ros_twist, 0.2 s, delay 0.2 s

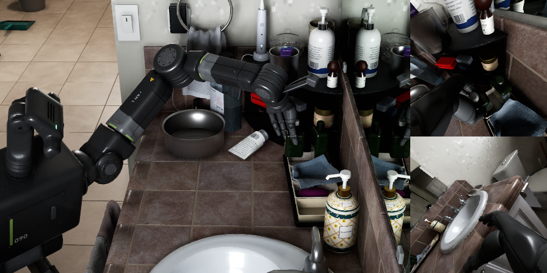R 459 -107 56, 10 98 -16, 98 -12 -13, 96, tips 15 -12 123, 21 106 124, 4 106 125, -13 107 122, -28 104 102. L 425 644 107, 30 9 -95, 65 -74 13, 29, tips 15 -24 124, 21 -69 126, 4 -68 125, -13 -66 122, -27 -65 110. Camera 1418 -524 1002, -66 56 -51, 66 75 -3

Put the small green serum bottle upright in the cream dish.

right_twist: {linear: {x: -0.001, y: 0.001, z: 0.001}, angular: {x: 0.00, y: 0.00, z: 0.00}}
right_gripper: {position: 0.096}
right_thumb: {thumb_x: 0.000, thumb_y: 0.000, thumb_z: 0.000}
right_index: {index_x: 0.000, index_y: 0.000, index_z: 0.000}
right_middle: {middle_x: 0.000, middle_y: 0.000, middle_z: 0.000}
right_ring: {ring_x: 0.000, ring_y: 0.000, ring_z: 0.000}
right_little: {little_x: 0.000, little_y: 0.000, little_z: 0.000}
left_twist: {linear: {x: 0.002, y: 0.000, z: -0.063}, angular: {x: 0.00, y: 0.00, z: 0.00}}
left_gripper: {position: 0.014}
left_thumb: {thumb_x: 0.000, thumb_y: 0.000, thumb_z: 0.000}
left_index: {index_x: 0.000, index_y: 0.000, index_z: 0.000}
left_middle: {middle_x: 0.000, middle_y: 0.000, middle_z: 0.000}
left_ring: {ring_x: 0.000, ring_y: 0.000, ring_z: 0.000}
left_little: {little_x: 0.000, little_y: 0.000, little_z: 0.000}
